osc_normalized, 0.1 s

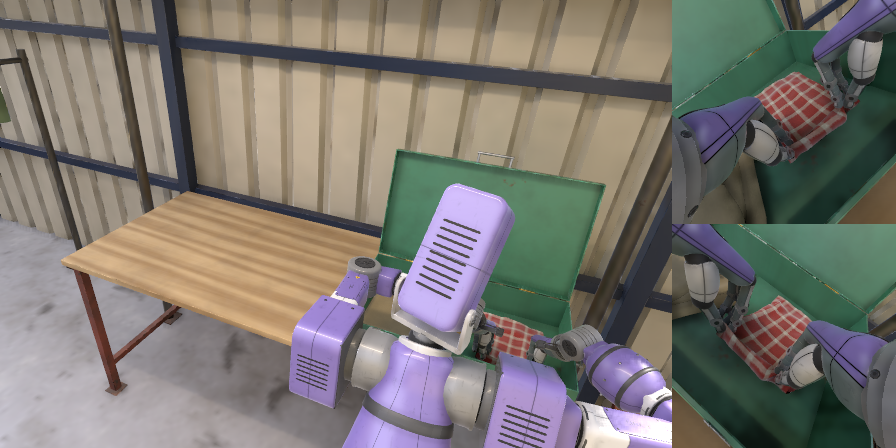R 477 -256 55, -8 14 -99, 97 26 -4, 0, tips 13 37 125, 21 48 125, 3 51 126, -13 47 122. L 477 -133 56, -8 -14 -99, -96 26 4, 0, tips 17 -38 125, 23 -53 126, 4 -51 125, -12 -47 121. Base. Camera -517 -57 947, 81 33 -48, 39 -92 4

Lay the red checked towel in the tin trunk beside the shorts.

[-0.008, 0.004, -0.017, 0.003, 0.017, 0.001, 1.00, 0.000, 0.000, 0.000, 0.000, 0.000, 0.000, 0.000, 0.000, 0.000, 0.000, 0.000, 0.000, -0.015, -0.004, -0.013, -0.002, 0.017, 0.003, 1.00, 0.000, 0.000, 0.000, 0.000, 0.000, 0.000, 0.000, 0.000, 0.000, 0.000, 0.000, 0.000, 0.000, 0.000, 0.000]
